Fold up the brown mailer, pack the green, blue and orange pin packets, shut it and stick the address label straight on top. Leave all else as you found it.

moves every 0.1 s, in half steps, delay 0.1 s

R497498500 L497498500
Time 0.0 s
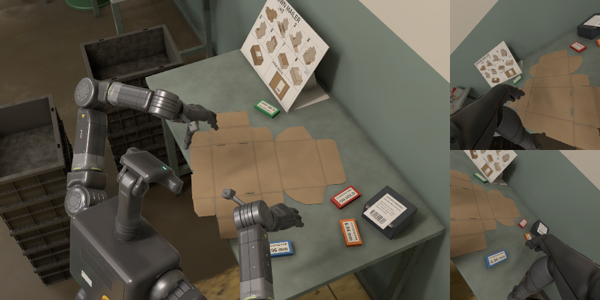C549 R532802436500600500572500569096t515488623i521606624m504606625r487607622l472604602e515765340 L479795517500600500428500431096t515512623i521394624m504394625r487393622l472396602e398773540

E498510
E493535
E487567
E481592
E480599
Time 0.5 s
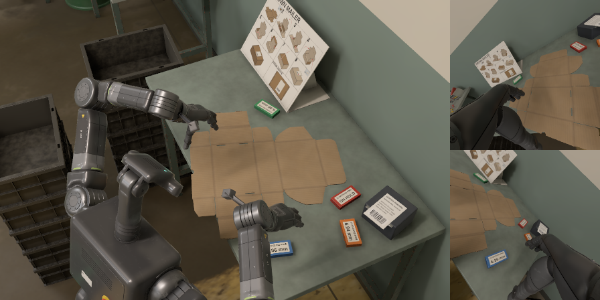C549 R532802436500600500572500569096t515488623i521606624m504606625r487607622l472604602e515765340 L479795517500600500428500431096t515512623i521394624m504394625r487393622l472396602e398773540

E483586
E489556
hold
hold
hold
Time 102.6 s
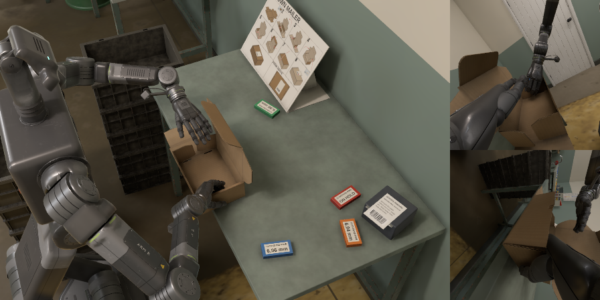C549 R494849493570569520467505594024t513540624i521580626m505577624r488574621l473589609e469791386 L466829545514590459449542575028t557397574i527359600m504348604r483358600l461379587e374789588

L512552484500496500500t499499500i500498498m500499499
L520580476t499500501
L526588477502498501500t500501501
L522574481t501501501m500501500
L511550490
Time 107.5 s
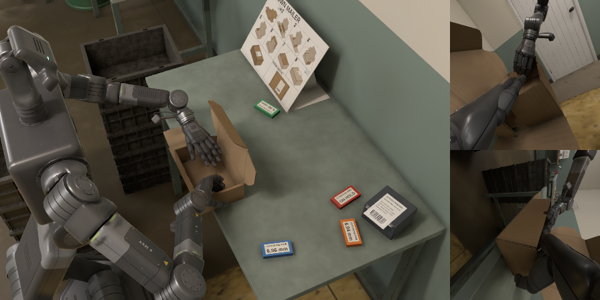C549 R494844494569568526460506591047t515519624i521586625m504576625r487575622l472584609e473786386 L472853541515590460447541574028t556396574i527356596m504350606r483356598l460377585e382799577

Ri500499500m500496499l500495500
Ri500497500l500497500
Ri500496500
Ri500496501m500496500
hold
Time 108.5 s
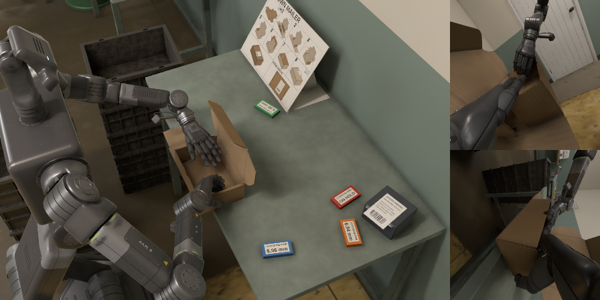C549 R493844494569568526460506591043t515520624i521582626m504573625r487575622l472577609e473786386 L473853541515590460447542574028t556396574i527356596m504350606r483356598l460377585e382800577

Rm501500499 L495530497
hold
L493530497496500505500t501501500
Rm499500500 L489532495493500510500
L487532494491502514500
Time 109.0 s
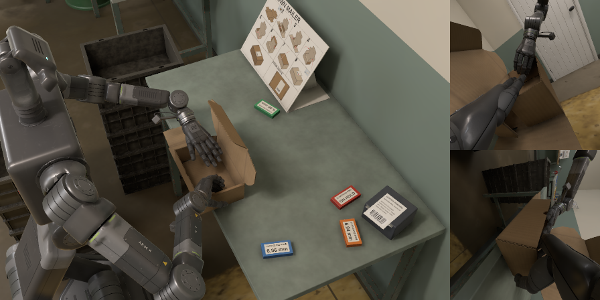C549 R493844494569568526460506591043t515520624i520581625m505574625r487575622l472577609e473786386 L473853541515590460447541574028t557396574i527356596m504350606r483356598l460377585e383800577

Ri501498500m499501500 L485532493491502515500t501501500
L485534493490502517500
L485534493489502519500
L487532494
Ri500499500
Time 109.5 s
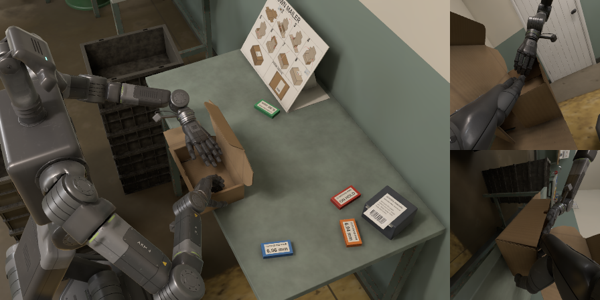C549 R493844494569568526460506591043t515520624i521581625m504575625r487575622l472577609e473787386 L472853541509590458445540573028t555396574i527356596m504350606r483356598l460377585e384799577

L491530496494500508500t501500501
L491530496495502506500
Lt500500501
Ri501499501m500499501 Lt501501500
hold
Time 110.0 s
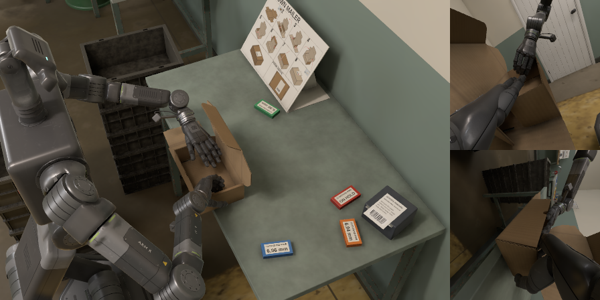C549 R493844494569568526460506591043t515520624i521581625m504575625r487575622l472577609e473786386 L471853540509590458445539573028t556396575i527356596m504350606r483356598l460377585e383799577

Lt502501500
Ri500499500 Lt501500500
Lt501500500
R502500501t500503500m500495499r500496500l500496500 Lt501500500
R500500500t500504500i500500499m500494499r500495500 Lt502501500
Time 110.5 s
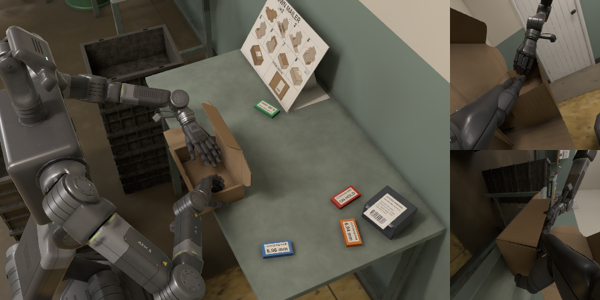C549 R493844494569568526460506591043t515520624i521581626m504574626r487575622l472577609e473786386 L471853540509590458445540573028t555396575i527356596m504350606r483356598l460377585e383799577

R498502499m500494500r500495500l500495500
R500502496498500499500t500503500m501500500r500495500l500495500 Lt502501500
R503502495t500503500r500495500l500495500 L493530497
R505502494t500503500r500495500l500495500
R504502495t500503500r500495500l500495500
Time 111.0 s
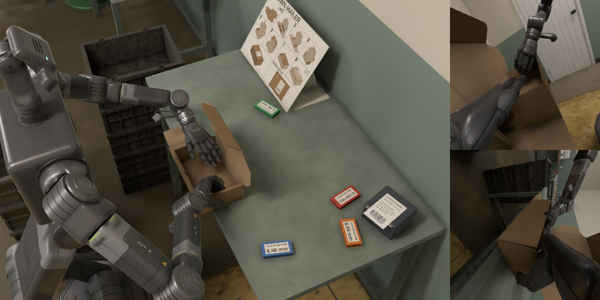C549 R493844493569568525460507591038t515524624i521581625m504573626r488567622l472570609e472786386 L471853541509590458445540573028t555396574i527356596m504350606r483356598l460377585e383799577

Rt500503500r500495500l500494500 L492530494
Rt500503500r500500499l500494500
Rt500503500r500501500l500494500
Rt500503500l501494500
R504500500t500503500l501494500
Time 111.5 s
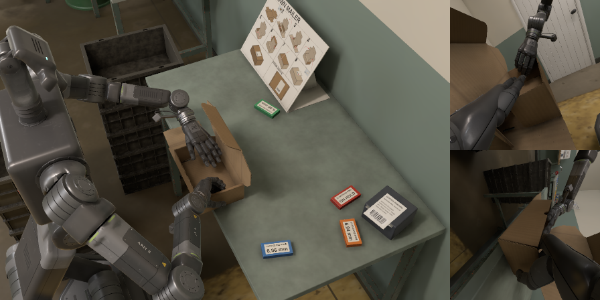C549 R493844493569568526460507591034t515529624i521581625m504574626r487565622l472561609e472786385 L471853541509590458445540573028t556396574i527356596m504350606r483356598l460377585e383799577

Rt499503500l500494500
Rt499503500
Rt500503500m500499499
Rt500503500
Rt500503500
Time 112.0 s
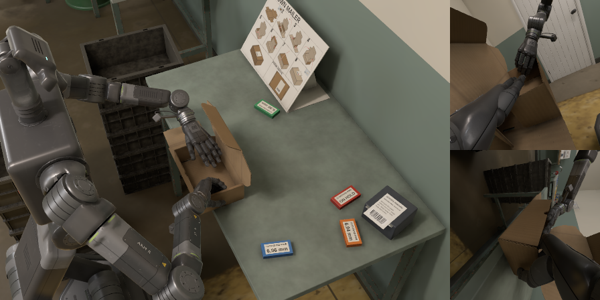C549 R493844493569568525460507591030t515533624i521581625m504574626r487566622l472554610e472786385 L471853541509590458445540573028t556396574i527356596m504350606r483356598l460377585e383799577

Rt500503500m500499500
Rt500503500
Rt500503500
Rt500503500
Rt500499500r500502500l500501500
Rt501508497i499494500m500496499r500506499l501520500 Lt502501499
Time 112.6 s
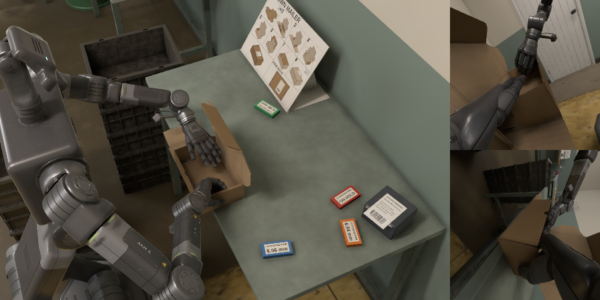C549 R493844493569568525460507591026t515537624i521582625m504575626r487566622l472554610e472786385 L471853541509590458445540573028t556396574i527356596m504350606r483356598l460377585e383799577

R504500502t502519492i499488499m500493498
Rt503527487i499484498m500491497l501517499
R501498503t503522490i500489499m500493498r501500500 Lt504502500
Ri500490499m500493498r501497500 Lt505502501
Rt503521490i500489498 Lt505502501
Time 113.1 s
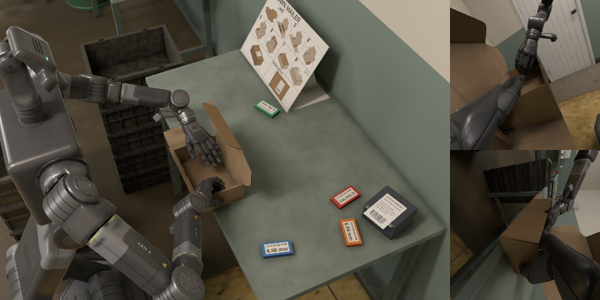C549 R493844492569568525460507591017t515542622i521576625m504572625r488572621l472574609e472786385 L472853541509590458444539573028t556396573i527356596m504350606r483356598l460377585e384799577

R500498504t503522490i500488498m500492498r500497500l500499500 Lt504502501m500501500
Lt499500500m500497496
hold
Rt502522489m500492498r500501500l500499500
Lt499499500
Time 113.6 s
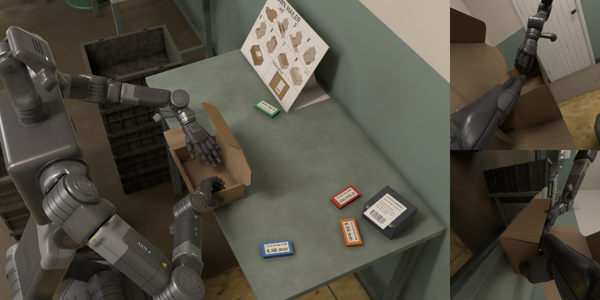C549 R493844492569568525460507591016t516542623i521576625m504571625r488568621l472573609e473786385 L472853541509590458444539573028t556397574i527356596m504351607r483356598l460377585e384799577

Lt497498500
R500504504t502517492i500491498m501493498
R500510504t501514494i500493499m501494498
R500516504t501511496i500494500m500495499
R500518504t500510496i500496500m500496499 Lt499500499
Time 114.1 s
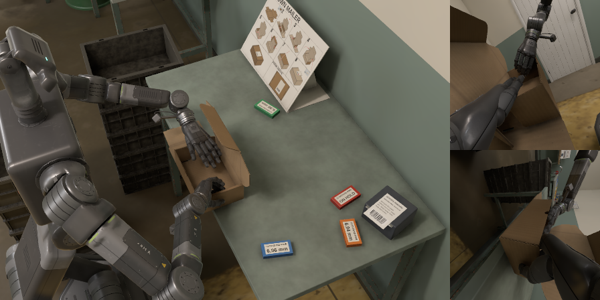C549 R493845492569567526460507591017t515542623i521575625m504571625r488569621l472573609e472786385 L471854540510590458445539573026t553395574i527356596m504350606r483356598l460377585e383799577

R500520504497500501500t501509497
Ri500497500m500497500 Lt500501500
Rt502509498i501498500m500498500 L493530497t504502501
Rt503509497 Lt505502501
Lt504502501
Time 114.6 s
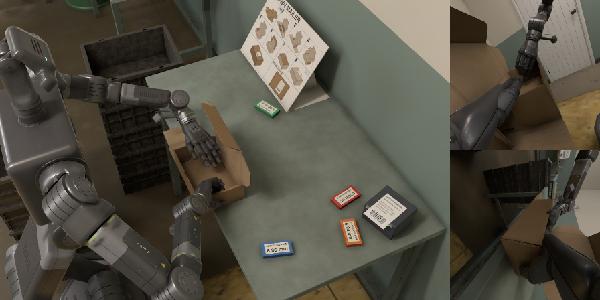C549 R493846493569568526460507591019t514540624i521576625m503571625r488569621l472573609e472787385 L471853540509590458444539573027t552395574i527356596m504350606r483356598l460377585e384799577

Rt503511495i500497499
R501508503t504520492i500491499m501495499r500499500
R501504503t505525488i500488497m501493498 Lt501501500
R501500503i500488498 Lt501500500
R501496503m500492498 Lt501500500
R499492502t504524489 Lt501500500
R501488503t503521490i499489498m500493498 Lt499500500
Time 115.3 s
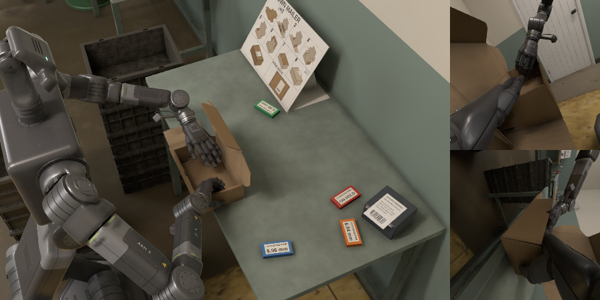C549 R493845492569568525460507591017t515541623i521576625m504571625r488568621l472573609e472786385 L472853540509590458444539573027t552395574i527356596m504350606r483356598l460377585e384799577

Rt502515494i499492499m500494499r500501500
hold
Ri500493499 Lt501500500
Rr500499500
Rr500498500l500499500
hold
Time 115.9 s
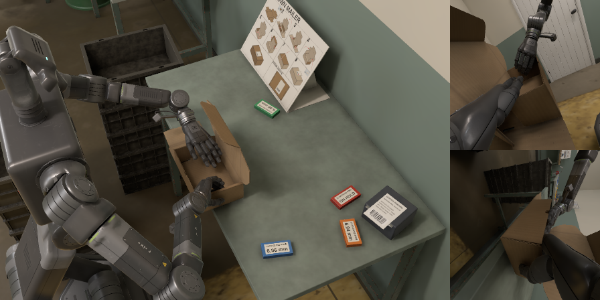C549 R493844492569568525460507591017t515542623i521575625m504571625r488569621l472573609e473786385 L471853541509590458444539573026t550394574i527356596m504350606r483356598l460377585e384799577

R501500503r499500500
R501504503t502511496i500494499m500495499r500502500
R501514503t502509497i500496499m500496499 Lt501501501
R501522503t501507498i500497500r500501500
R501524503m500497499r500499500
R501524503
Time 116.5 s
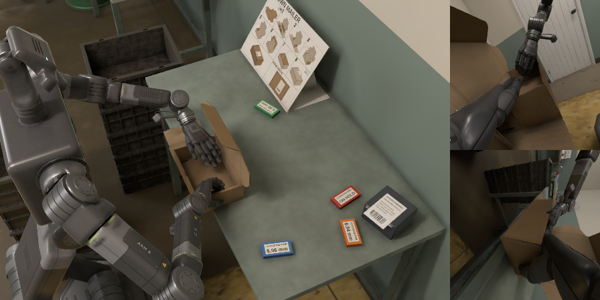C549 R493846492569568525460507591018t515540624i521575625m504570625r488569621l472572609e472787385 L471853540509590458445539573026t550394574i527356596m504350606r483356598l460377585e384799577

R502524501t502510497
hold
Rt502510497m501498500r500501500 Lt501500500
hold
R500514500t503512496
R500510500t504521491i500492498m500495498r500499500
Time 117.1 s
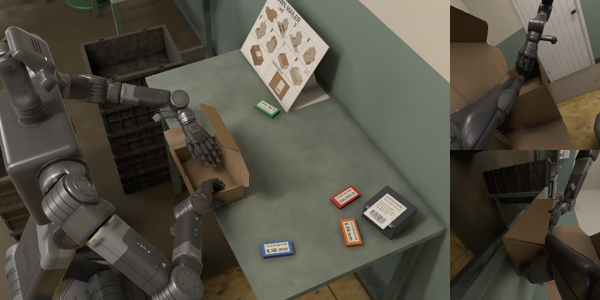C549 R493847493568569525460506591019t514539624i521575625m504571625r488569621l472572609e472787386 L471853540509590458444539573027t551395574i527356596m504350606r483356598l460377585e384799577

R500502500t505526488i500488498m500493498r500497499 Lt499500500
R500496500
R499490502i499488497m501492498r500498500
R499486502
R501484503
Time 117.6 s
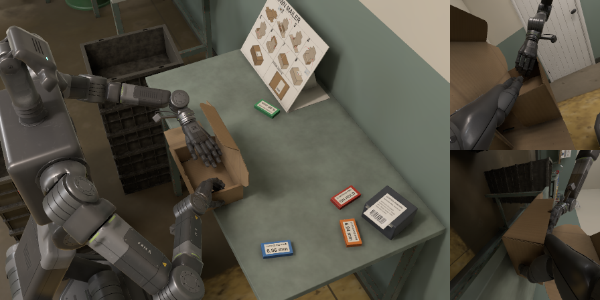C549 R493846492569569524460507591016t515541623i521574625m504571625r488567621l472572609e472787386 L471854540509590458444539573026t549394574i527356596m504350606r483356598l460377585e383799577

R501488503t503524489r500501500
Rt502521490i500491498r500502500 Lt500500499
R502498501t501515494i500495500m499495499r500501500
hold
Rr500499500 Lt501500500
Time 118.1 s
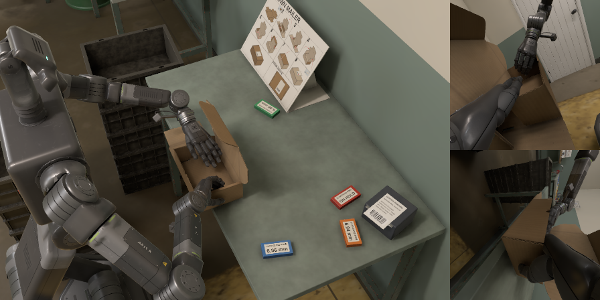C549 R493844493569568524460508591016t516541623i521574625m504571625r488568621l472572609e473786385 L471854541509590458444539573026t548394573i527356596m504350606r483356598l460377585e384799577

Rt501516494i500493499m500494499r500498500l500499500
Lt502500501
hold
Lt501501501
R504500502t500517493i500492498m501493498l500499500
hold
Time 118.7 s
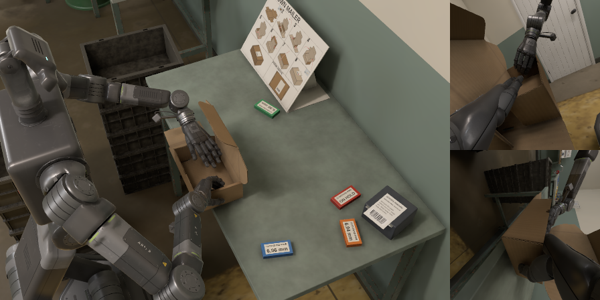C549 R493844493569568524460508591016t516541624i521574625m504570626r488567621l472571609e473786385 L471854540509590458445539573026t550394574i527356596m504350606r483356598l460377585e383799577

Lt504502501
R504500502 L492530494t504502501
Lm500501500
Lt504501500m500497496
R504504502t499513495i500495499m500494498 Lt503501500
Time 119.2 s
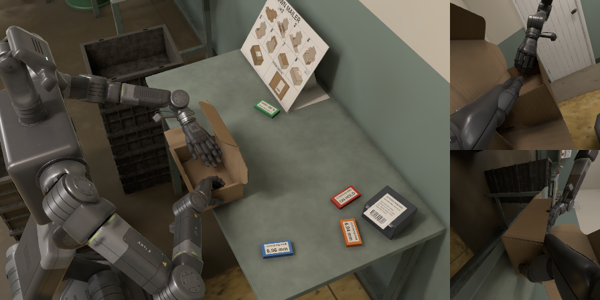C549 R493844493569568525460508591016t516541624i521574625m504570626r488567621l472570609e473786385 L472854541509590458444539573026t550395575i527356596m504352609r483356598l460377585e384799577

R504514502t498510496i500496500m500495499
R504524502t498509497i500497500m500496499 Lt503501500
R503526503t498508497i500498500 Lt503501500
R503526503 Lt502501499
R501530503 Lt502501499
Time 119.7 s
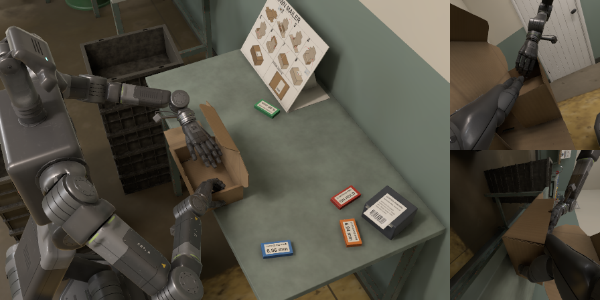C549 R493847493569568525460507591017t515540624i521574625m504570625r488567621l472570609e472787386 L472854540509591458444539573027t551395575i527356596m504350606r483356598l460377585e384799577

R502534501t502513496i500496500 Lt502500499
R503540499t503514495 Lt502500500
R505542498 Lt502500500
Rt504515495 Lt499500500
R506538496i500499499 Lt500501500
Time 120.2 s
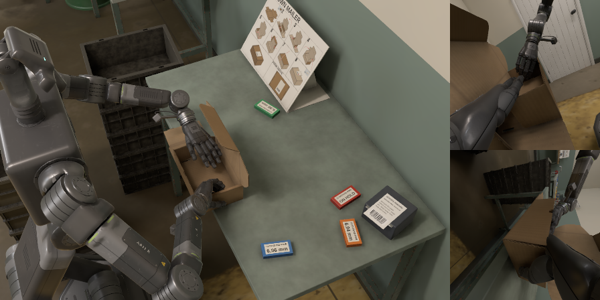C549 R493848493567570525460506591019t512536625i521572625m504568625r488567621l472570609e472788387 L471854540509590458445539573026t551395574i527356596m504350606r483356598l460377585e384799577

hold
Rt504515495r500501500 Lt501500500
Ri500499500 Lt501500500
L491532496493500506500
Rr500499500 Lt499500500
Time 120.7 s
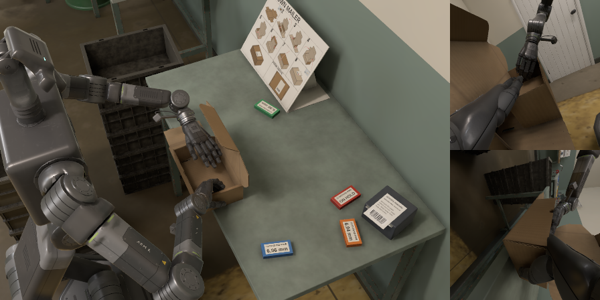C549 R493849493566571524460507592019t512536625i521572624m504568625r488567621l472570609e473787388 L471854540509590458444539573026t549394574i527356596m504350606r483356598l460377585e385799577

hold
Rt505518494i500497500
R504526495t506526490i500493499m500495499
R503518495t507532486i500489498m500493498
R503510495504500491500 Lt501500501
R500502496t506532485r500499500
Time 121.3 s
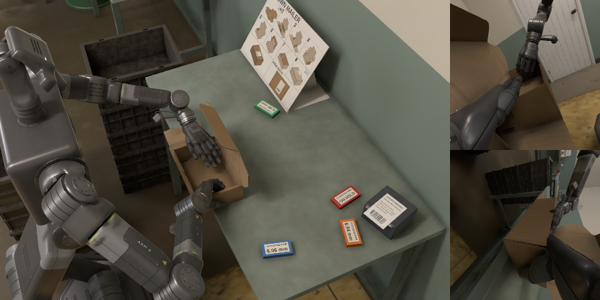C549 R493848493567571523461508592018t512538625i521572625m504568625r488566621l472570609e473787387 L472854540509590458444539573025t547394574i527356596m504350606r483356598l460377585e384799577

R500498496510498493500 L490530498
R500496496514498498500t506530486i499488497m500492497 Lt502501501
R498496495520498500500t505530486 Lt502502500
R500494496521496503500t504530486 Lt503502500
R500494496521496503500 Lt504502500
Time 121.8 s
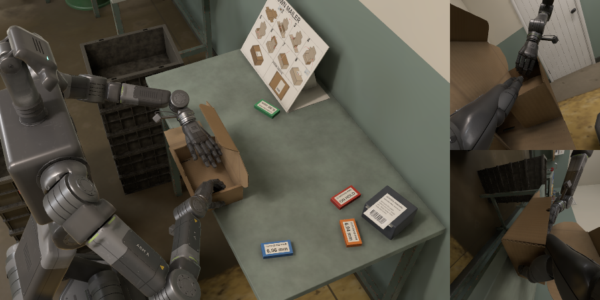C549 R493848493567570527463500593016t515539625i521571625m504568625r488566621l472570609e470789385 L472854541510591459445539573026t549394575i527356596m504350606r483356598l461377585e383799577

R500492496521496503500
R500490496522496504500t501530485i499491498 Lt503501500l499500499
R500490496521494503500 Ll498500499
R502492496515494500500 Lt501500500
Rt500530485i500493498r500496499 Lt501500500l498501500
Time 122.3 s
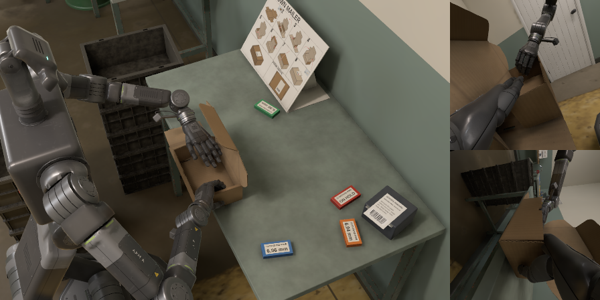C549 R493846492563569536463486592015t516539625i521569624m504569625r488568622l472570609e465791380 L472854541509590458445539573027t550395574i527356596m504350606r483356598l461377585e384799577

R501494498 Ll498501501
R501494498505496498500
Rt499530486
Ll498501501
hold
Rt499529486i500493499 Ll498500501
hold
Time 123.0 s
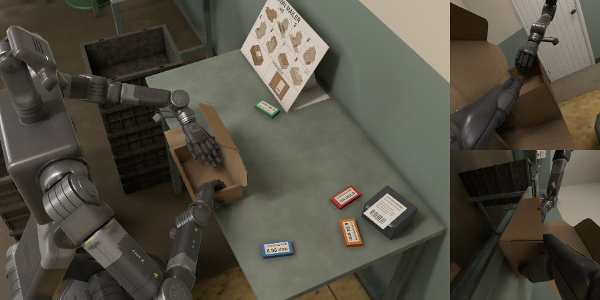C549 R493846492563569536463485592015t515539625i521569624m504569625r487568622l472570609e465791380 L472854541509590458445540573026t550395574i527356596m504350606r483356598l460378586e384799577

R501496498504494502500t498529486 Lt501500499l498499499
R503494499502494510500 L492530494l498499499
R503494499500492515500r501495498
R502496501496492518500m501491497 Ll498499498
R504498502496494518500t499525488i500494498m501491497r501493498
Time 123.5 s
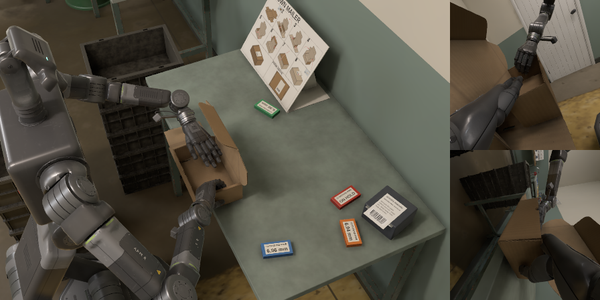C549 R493845492558573537462484591015t513540624i521570625m504569625r487569622l472570609e469786380 L472854541509590458445540573026t549394573i527356596m504350606r483356598l460378586e384799577

R504498502502498514500t500527487i500491498m501490497 Ll498498497
R503498499506498511500r501494498 Lt502501501l498499498
R503498499507498510500i500492498
R504498500507498510500l500498500
R503500497507500510500
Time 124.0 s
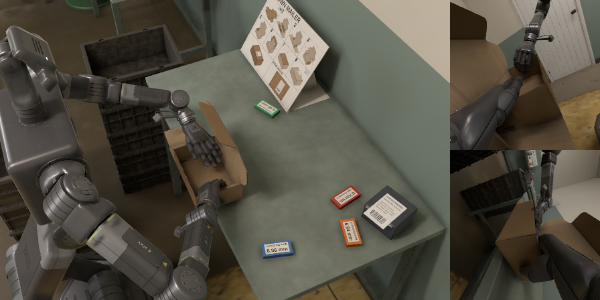C549 R493845492548578539461479590015t512540624i521570625m504570625r488570621l472571609e474780381 L472854541509590458444540573026t549394574i527356596m504350606r483356598l460377585e384799577

R503498497507500508500
hold
hold
hold
R503504503488500501500t501523489i499494498m500492497r500497499l500497500 Ll497500500
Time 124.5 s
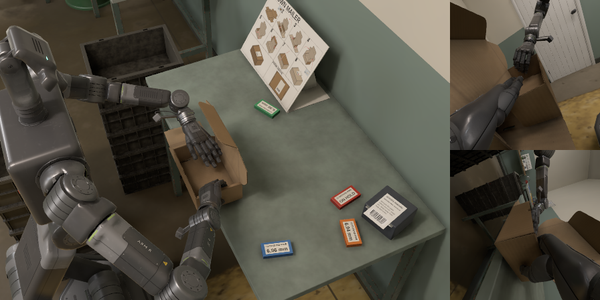C549 R493845492545579543462473588015t511540624i522570625m504570626r488571621l472572609e475779381 L472854541509590458445540573026t549394574i527356596m504350606r483356598l460377585e384799577

R502508505475498502500t500518492i499497499m500493497
R499508506469498501500t500514494i500499499m500494498
R498510508469496501500t499512496i500499500m500495499r500496499 Lm500501500
R497510507473498501500t499508497i501500500m500496499r500498500 Lm500497496l498499498
R499510506479498502500t500509497m500495499e526472539 Ll498498497
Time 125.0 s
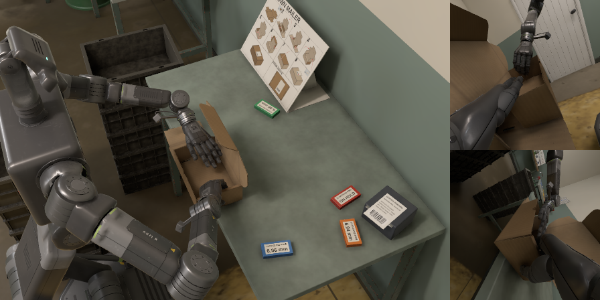C549 R493846492544585528460490591016t511540624i521572624m504570625r488569621l472569609e483771388 L472854540509590458445539573026t549394574i527356596m504350607r483356598l460378587e384799577

R497512505482500501500t501509497e520480533
R497514505483500499500t502508497i500499500m501496499
R497516505483500499500t503508498r499501501
R498518504482500501500t504508498i499500500
Rm500497499
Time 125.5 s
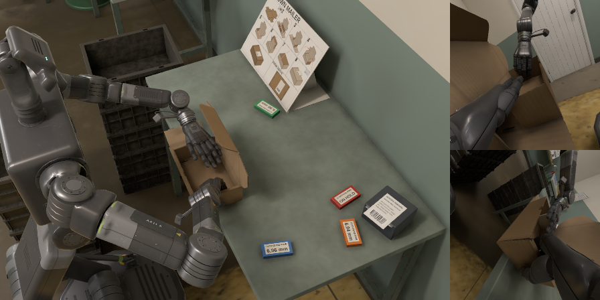C549 R492848492545588515460505591019t509538624i522573625m504570625r488568621l472569609e487766396 L472854540509591459445539574026t549394574i527356596m504350607r483356598l460378586e384799577

Rr500499500
R502508501m500497500
Rt504509498 Ll498498498
hold
Rt505516495i500495500m500494499r500498500 Ll498498497
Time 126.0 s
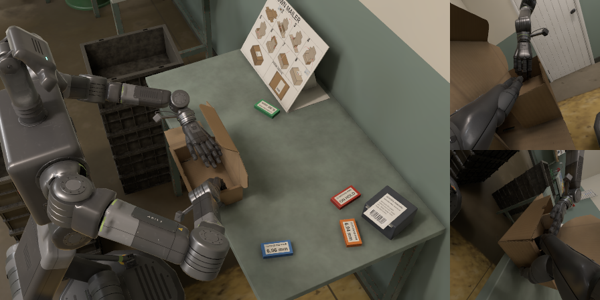C549 R492849492545589511460509591020t511537625i521574625m504570625r487568622l472569609e489765399 L472854540509591459445539574026t549394574i527356596m504350606r483356598l460377586e384799577

Rt506525490i500490499m500491498r500497499 Ll498498497
R502506501500500500500t506530486i500487497m501490497r500496499
Rt506530486m501490497
R499504502501500503500t506530486l500499500
R497502505t506527488
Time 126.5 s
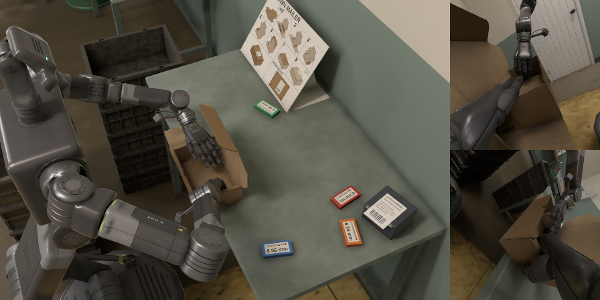C549 R493849492545588511460509591009t511543623i521567624m504566624r487565621l472569609e488765398 L472854540509591459445539574026t549394574i527356596m504350606r483356598l460377585e384799577

Ri500494499
R497500507502500501500
R497500507504500502500t506524488m500493498
Ri500493498
R496500509504498502500r500498500
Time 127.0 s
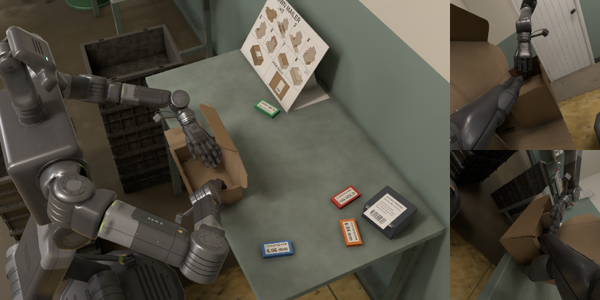C549 R493849491544589513461507592007t511544623i521567624m504565624r487565621l472568609e488765397 L472854540509591459445539574026t549394574i527356596m504350606r483356598l461377585e384799577

R496498509505498503500t506523489
R498496510505498503500
R498496510505498503500i499495499r501500500
R498496510507500503500 Ll497499497
R498496510507500503500
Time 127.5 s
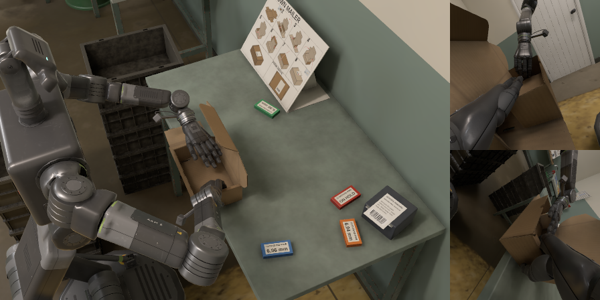C549 R493849491543589516460503592006t512545623i521566624m504565624r488565621l472568609e488765396 L472854540509591459445539574026t549394574i527356596m504350606r483356598l461376584e384799577

R498496510507498503500t507522489r500499499 Ll497500498
R498496510505498503500i500496499r500498499 Ll496500499
R496496509507500503500r500497499 Ll497501501
R496496509507500503500t505523490i500495499m500493498r500496499l500498500 Lt502500500l496500500
R496496509507498503500 Ll496501501
